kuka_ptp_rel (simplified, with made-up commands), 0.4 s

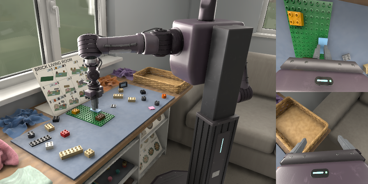R joints -22 4 10 135 -1 -72 11, 450 -314 157, 65 -18 -74, -26 -96 1, 110. L joints 88 78 -116 97 -62 -4 -37, 396 439 42, 0 0 -100, 56 -83 0, 12. Torso joints 730. Base. Camera -782 768 683, 81 -42 -41, -45 -89 3

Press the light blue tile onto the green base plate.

L: PTP_REL {A1 -0.63, A2 -0.26, A3 -0.18, A4 -0.38, A5 0.79, A6 -0.05, A7 -0.12}
